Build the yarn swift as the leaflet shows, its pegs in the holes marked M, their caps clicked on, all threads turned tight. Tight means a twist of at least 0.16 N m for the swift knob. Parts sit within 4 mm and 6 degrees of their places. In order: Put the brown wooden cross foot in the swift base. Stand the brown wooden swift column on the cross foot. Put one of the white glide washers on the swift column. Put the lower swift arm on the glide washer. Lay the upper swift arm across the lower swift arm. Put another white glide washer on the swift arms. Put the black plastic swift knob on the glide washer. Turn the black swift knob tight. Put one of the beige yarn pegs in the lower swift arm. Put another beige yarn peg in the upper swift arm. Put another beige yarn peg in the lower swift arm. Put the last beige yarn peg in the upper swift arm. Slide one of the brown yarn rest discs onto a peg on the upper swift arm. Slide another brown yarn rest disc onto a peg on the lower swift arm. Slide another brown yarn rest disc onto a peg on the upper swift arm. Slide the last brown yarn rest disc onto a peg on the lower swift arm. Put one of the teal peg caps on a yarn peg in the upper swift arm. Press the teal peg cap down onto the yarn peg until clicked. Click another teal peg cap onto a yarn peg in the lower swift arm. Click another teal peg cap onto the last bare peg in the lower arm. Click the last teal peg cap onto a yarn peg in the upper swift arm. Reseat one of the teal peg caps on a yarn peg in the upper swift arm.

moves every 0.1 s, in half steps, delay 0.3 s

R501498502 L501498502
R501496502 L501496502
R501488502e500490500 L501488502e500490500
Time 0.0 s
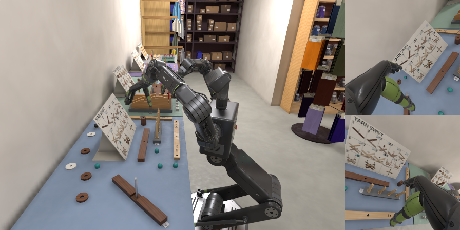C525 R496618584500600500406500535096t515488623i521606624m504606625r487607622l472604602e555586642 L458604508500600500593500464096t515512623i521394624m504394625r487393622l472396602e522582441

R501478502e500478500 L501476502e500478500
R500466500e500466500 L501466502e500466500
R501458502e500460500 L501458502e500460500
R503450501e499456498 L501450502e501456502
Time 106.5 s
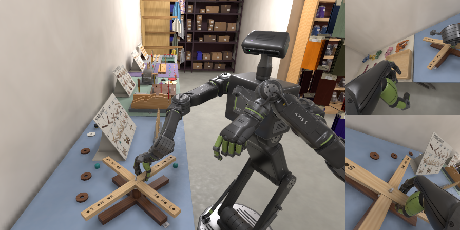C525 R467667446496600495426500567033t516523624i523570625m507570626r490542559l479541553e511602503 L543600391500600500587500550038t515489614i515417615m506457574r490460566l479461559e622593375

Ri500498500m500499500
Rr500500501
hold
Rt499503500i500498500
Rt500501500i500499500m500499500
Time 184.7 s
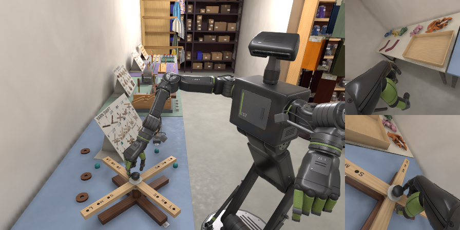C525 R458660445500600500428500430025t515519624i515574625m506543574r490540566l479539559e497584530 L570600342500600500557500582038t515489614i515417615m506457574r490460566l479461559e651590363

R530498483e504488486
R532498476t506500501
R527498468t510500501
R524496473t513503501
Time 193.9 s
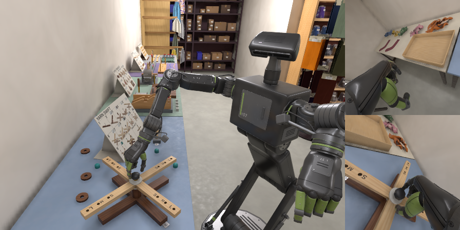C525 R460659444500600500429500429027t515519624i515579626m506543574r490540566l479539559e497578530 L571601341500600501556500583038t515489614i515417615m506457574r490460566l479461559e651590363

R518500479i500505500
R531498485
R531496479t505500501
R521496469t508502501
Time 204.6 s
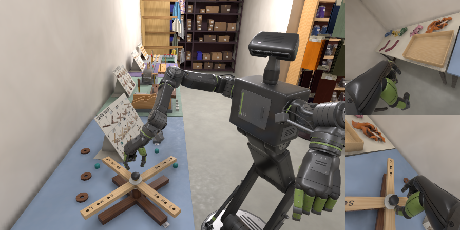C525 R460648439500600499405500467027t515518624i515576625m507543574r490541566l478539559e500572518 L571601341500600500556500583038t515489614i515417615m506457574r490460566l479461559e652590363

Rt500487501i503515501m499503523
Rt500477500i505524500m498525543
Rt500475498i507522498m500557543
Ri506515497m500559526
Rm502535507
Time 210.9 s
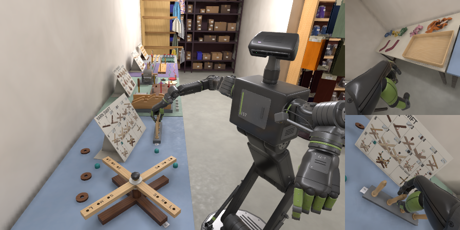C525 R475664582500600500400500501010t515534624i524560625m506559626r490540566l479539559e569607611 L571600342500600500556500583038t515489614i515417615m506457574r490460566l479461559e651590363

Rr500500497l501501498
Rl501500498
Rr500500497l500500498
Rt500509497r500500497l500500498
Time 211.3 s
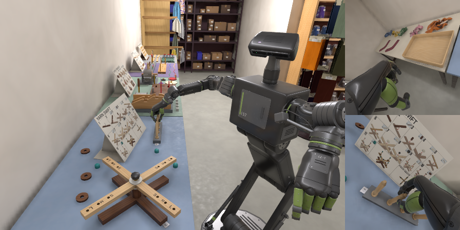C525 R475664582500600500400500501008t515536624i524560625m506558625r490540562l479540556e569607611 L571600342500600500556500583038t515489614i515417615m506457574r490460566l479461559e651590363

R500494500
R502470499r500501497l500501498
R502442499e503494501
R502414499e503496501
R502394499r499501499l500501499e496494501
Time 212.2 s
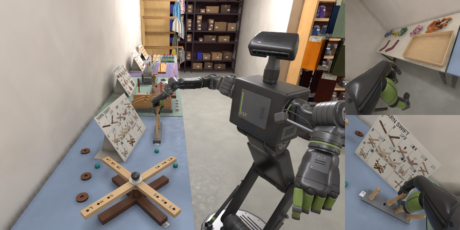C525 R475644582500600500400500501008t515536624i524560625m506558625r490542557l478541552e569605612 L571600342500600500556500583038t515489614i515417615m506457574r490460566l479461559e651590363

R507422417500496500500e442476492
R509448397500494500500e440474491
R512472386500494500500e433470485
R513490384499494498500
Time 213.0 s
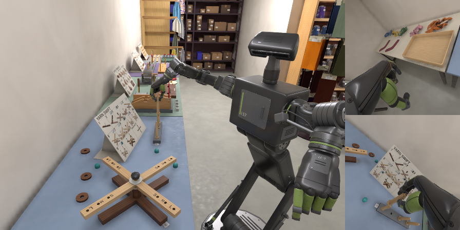C525 R478616549500600500400500496008t515536624i523560625m506558625r490543556l478542551e544593607 L571601342500600500556500583038t515489614i515417615m506457574r490460566l479461559e651590363

R515500383498494501500
R515498383
R513498384498496501500e419454412
R512498382498494501500e426452403
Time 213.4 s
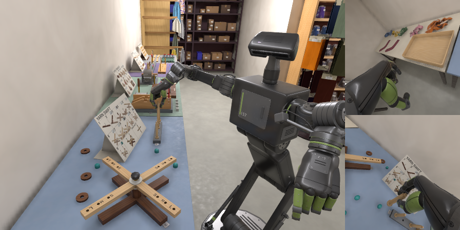C525 R481616523500600499400500492008t515536624i523560625m506558625r490543556l478542551e526584596 L571601342500600500556500583038t515489614i515417615m506457574r490460566l479461559e651590363

R513496384500494500500
R515498385500494500500
R515498385498494501500
R513496384498494501500
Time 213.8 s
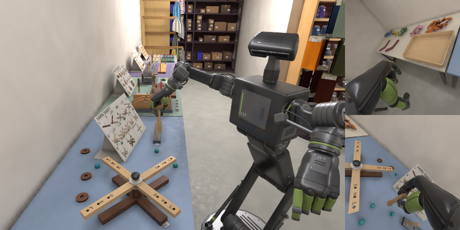C525 R483616497499600499401499488008t515536624i523560625m506558625r490543556l478542551e509574575 L571601341500600500556500583038t515489614i515417615m506457574r490460566l479461559e652590363

R513498384498494501500
R513498384e481484384
R514498385498496501500e492484384
R514496385498494501500
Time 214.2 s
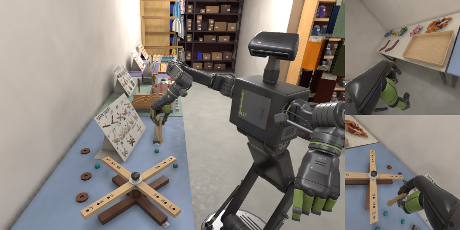C525 R486616471500600499401500484008t515536624i523560625m506558625r490543556l478542551e500570550 L571601341500600500556500583038t515489614i515417615m506457574r490460566l479461559e652590363

R514498385498494501500
R512498386499494503500
R512496386497494503500
R512500386496494501500
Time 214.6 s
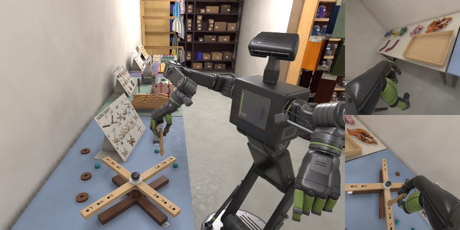C525 R488616446500600499402500480008t515536624i523560625m506558625r490543556l478542551e500568525 L571601341500600500556500583038t515489614i515417615m506457574r490460566l479461559e652590363

R512512392498494501500
R509528404
R505552441
R501568478
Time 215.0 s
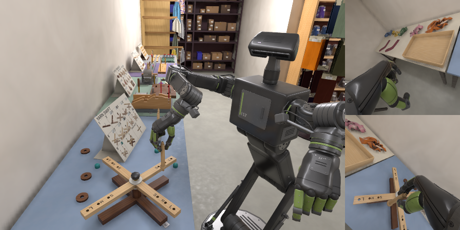C525 R491617420500600498403499476008t515536624i523560625m506558625r490543556l478542551e506569501 L571601341500600500556500583038t515489614i515417615m506457574r490460566l479461559e652590363

R498564501t500508498i499494498m500496499
R498546505498498501500
R499522504
R501506504498500501500
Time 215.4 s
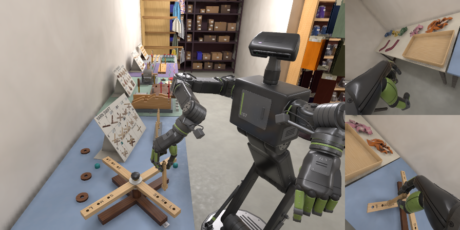C525 R492629408499600498403499475008t515536624i523560625m506558625r490543556l478542551e509576493 L571601341500600500556500583038t515489614i515417615m506457574r490460566l479461559e651590363

hold
hold
hold
hold
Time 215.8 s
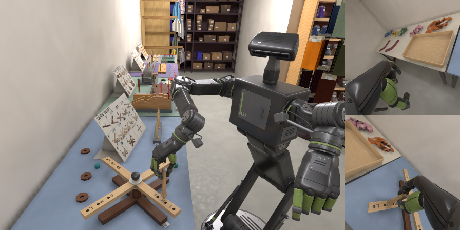C525 R492634409499600497403498475009t515535624i523559625m507558625r490543556l478542551e509578494 L571601341500600500557500583038t515489614i515417615m506457574r490460566l479461559e652590363

hold
R500496506
hold
hold
hold
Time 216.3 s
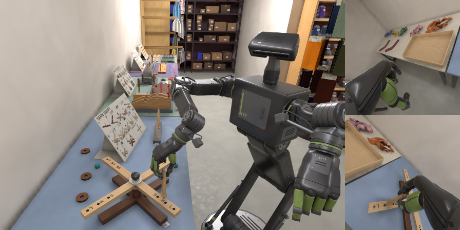C525 R492633409499600497403498475009t515535624i523559625m507558625r490543556l478542551e508578494 L571601341500600500556500583038t515489614i515417615m506457574r490460566l479461559e652590363

R504506501
R508516499502500499500
R510518499
R508514499
R505508502
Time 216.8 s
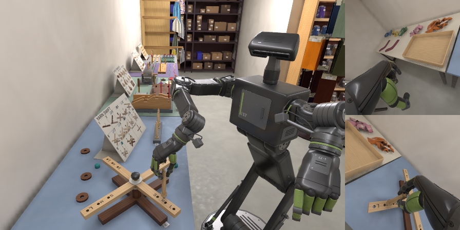C525 R493635409499600498403498475009t515535624i523559625m507558625r490543556l478542551e509579493 L571601341500600500556500583038t515489614i515417615m506457574r490460566l479461559e652590363

R503502503
hold
hold
hold
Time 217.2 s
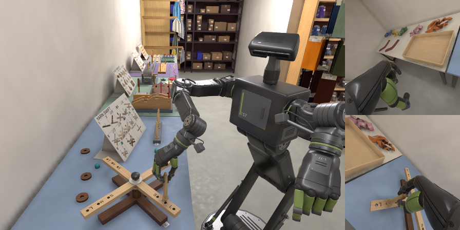C525 R493637408499600498403499475009t515535624i523559625m507558625r490543556l478542551e509580492 L571601341500600500556500583038t515489614i515417615m506457574r490460566l479461559e652590363

hold
hold
R503498501
hold
R501498504
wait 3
R499498504
R499500504
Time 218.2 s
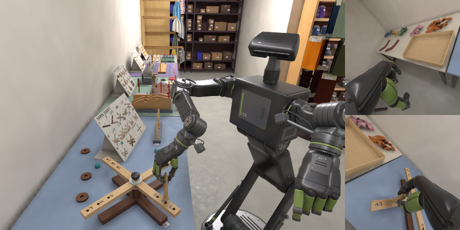C525 R494638408499600498403499475009t515535624i523559625m507558625r490543556l478542551e509580492 L571601341500600500556500583038t515489614i515417615m506457574r490460566l479461559e652590363

R499504504
R501506502
R501508502
R501510504
R501514504
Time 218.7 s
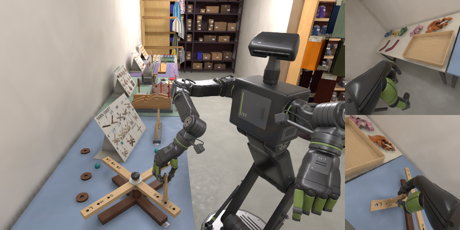C525 R493639408499600498403499475009t515535624i523559625m507558625r490543556l478542551e509580492 L571601341500600500556500583038t515489614i515417615m506457574r490460566l479461559e652590363

R501514504
R501512504
hold
hold
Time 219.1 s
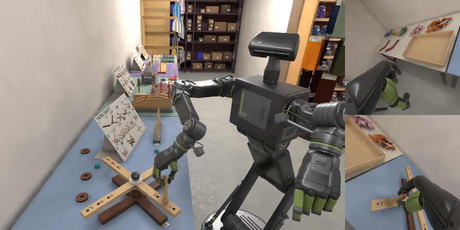C525 R493642408499600498403499475009t515535624i523559625m507558625r490543556l478542551e509582492 L571601341500600500556500583038t515489614i515417615m506457574r490460566l479461559e652590363

hold
Rt501504499i500498499m500498499
Rt500501500i500499500m500499500
Rt500498500i500502500m500502500
Rt500496500i500504500m500505500
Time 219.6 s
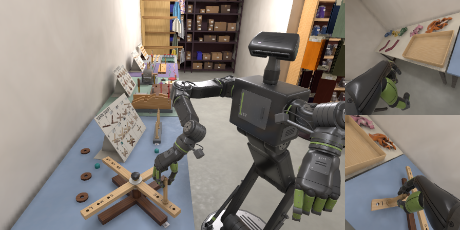C525 R494643408499600498403499475009t515535624i524559625m507558625r490543556l478542551e509583492 L571601341500600500556500583038t515489614i515417615m506457574r490460566l479461559e652590363

Rt500495500i500506500m500507500r500499502l500499501
Rt500495500r500498505l500498504
Rt500497500i500502500r500499504l500499503
Rr500498506l501499505
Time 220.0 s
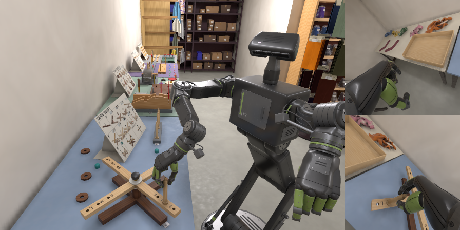C525 R493643408499600498403499475017t515531624i524563625m507563625r490543556l478541551e509582492 L571601341500600500556500583038t515489614i515417615m506457574r490460566l479461559e652590363

Rr500499505l501499504
Rl501499504
Rr500500502
Rr500500502
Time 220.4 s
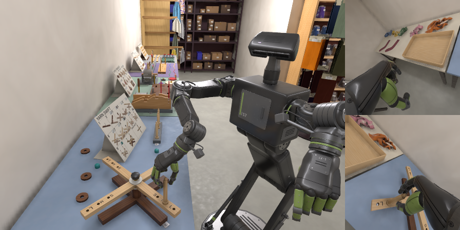C525 R493643408499600498403499475022t515528624i524565625m507566625r490541563l479539557e509582492 L571601341500600500556500583038t515489614i515417615m506457574r490460566l479461559e652590363

Rl500500501
R501482502t500497500i500503500m500503500
R501456502
R494432515
R482422534500504500500
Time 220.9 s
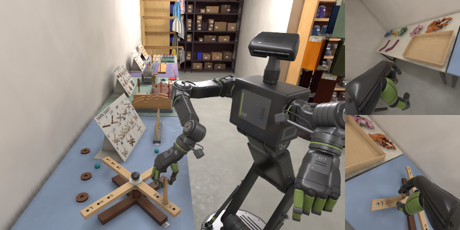C525 R493642408499600498403499475023t514528624i524566625m507566625r490541566l479539560e509582492 L571601341500600500556500583038t515489614i515417615m506457574r490460566l479461559e652590363

R463440559500508500500
R445476587500510500500
R433502601500512500500
R433510606500512500500
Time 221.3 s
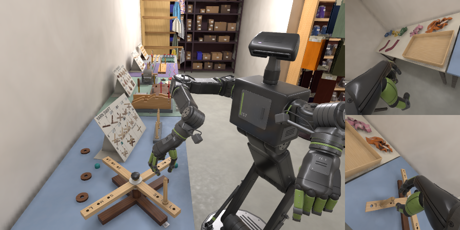C525 R489628414499600498403498478028t514525624i524568625m507569626r490541566l479539560e506574499 L571601341500600501556500583038t515489614i515417615m506457574r490460566l479461559e652590363

R434510603502512499500
R436508602502512499500
R436508602500512500500
R436508602500514500500
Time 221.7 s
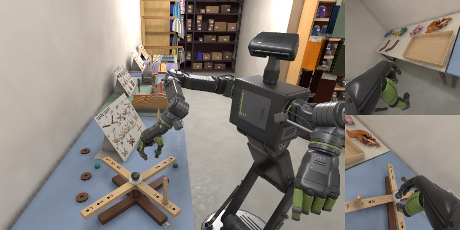C525 R475630436499600498401498486028t514525624i524568625m507569626r490541566l479539560e500574518 L571601341500600500557500582038t515489614i515417615m506457574r490460566l479461559e652590363

R435510605502514499500
R440510607502512499500
R445510610500512500500
R450508612500514500500
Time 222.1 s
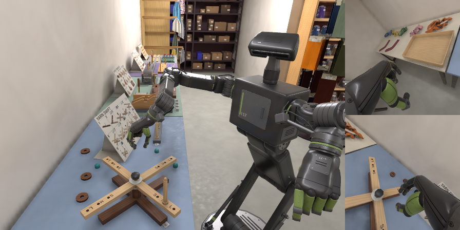C525 R461632458499600499400499496028t514525624i524568625m507569626r490541566l479539560e498576536 L571601341500600500556500583038t515489614i515417615m506457574r490460566l479461559e652590363

R457508614500514500500
R464510618500514500500
R471512620500512500500
R478510622500512500500
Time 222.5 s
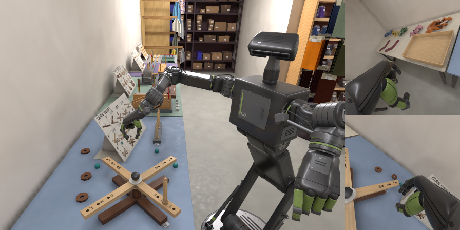C525 R450634482499600499400499506028t514525624i524568625m507569626r490541566l479539560e500579554 L571601341500600500556500583038t515489614i515417615m506457574r490460566l479461559e652590363

R487510623502514499500
R495508622500514500500
R505508619500512500500
R512510621500512500500
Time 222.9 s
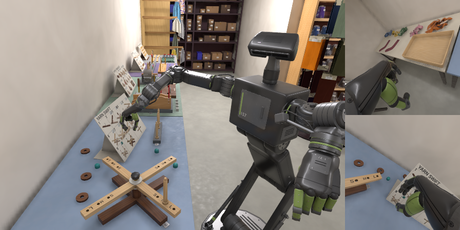C525 R444637508499600500401499515028t514525624i524568625m507569626r490541566l479539560e507582572 L571601341500600500556500583038t515489614i515417615m506457574r490460566l479461559e652590363

R518510621502512499500
R526508620502512499500
R534508617500512500500
R540508615500512500500
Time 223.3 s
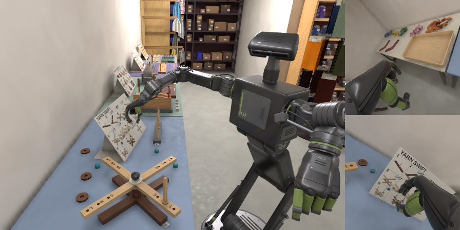C525 R446639534499600500403499524028t514525624i524568625m507569626r490541566l479539560e519586589 L571601342500600500556500583038t515489614i515417615m506457574r490460566l479461559e652590363

R542508615500512500500
R543508614499512498500
R545508613499512498500e586524540
R545508612502510499500e586528534
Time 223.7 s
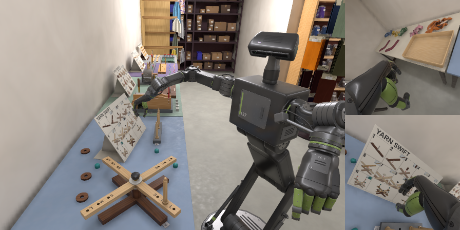C525 R454641559499600500406499533028t514525624i524568625m507569626r490541566l479539560e536590603 L571600342500600500556500583038t515489614i515417615m506457574r490460566l479461559e652590363

R543508612502510499500e581522527
R543508614500512500500e584518522
R545508613500512500500e575518515
R545508612500510500500e573514511
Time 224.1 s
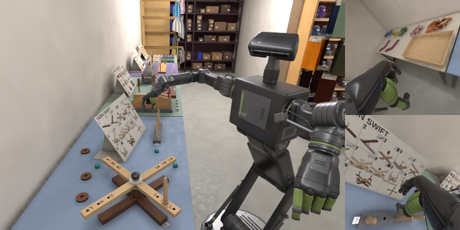C525 R464643583500600500409500540028t514525624i524568625m507569626r490541566l479539560e554595610 L571600342500600500556500583038t515489614i515417615m506457574r490460566l479461559e651590363

R540508605502510499500e561512506
R536506591500510500500e547510503
R525510567500508500500
R515522537
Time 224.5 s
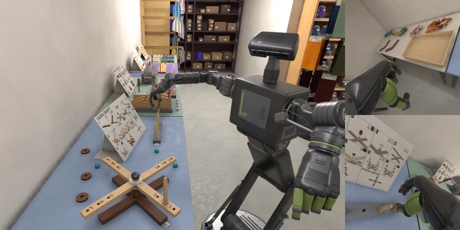C525 R473646607500600500412500548028t514525624i524568625m507569626r490541566l479539560e569598613 L571600342500600500557500583038t515489614i515417615m506457574r490460566l479461559e651590363

R505524515
R501512504
hold
hold
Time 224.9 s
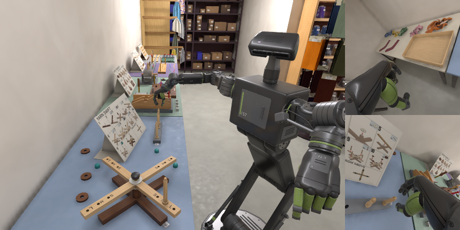C525 R477649617500600500414500551028t514525624i524568625m507569626r490541566l479539560e574599613 L571600342500600500556500583038t515489614i515417615m506457574r490460566l479461559e652590363

hold
hold
R499498498
R499498496
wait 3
